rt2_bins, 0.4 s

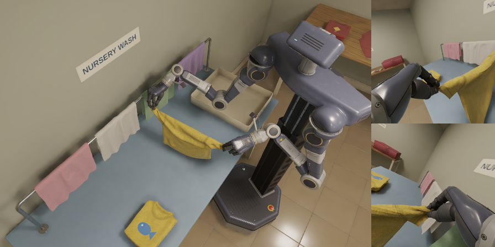R 572 -409 1106, 44 25 -86, 85 18 49, 0, tips 14 37 126, 24 50 125, 5 51 127, -10 43 56, -22 42 51. L 354 -8 1107, 46 -37 -81, -89 -20 -41, 0, tips 14 -39 125, 25 -49 125, 7 -50 125, -10 -43 56, -22 -41 51. Base. Camera 869 534 2218, -29 -54 -79, -90 44 3

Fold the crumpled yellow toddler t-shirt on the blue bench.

0 100 112 162 130 122 133 255 128 128 128 128 128 128 128 128 128 128 128 128 128 128 128 100 113 162 127 121 132 255 128 128 128 128 128 128 128 128 128 128 128 128 128 128 128 128 128 128
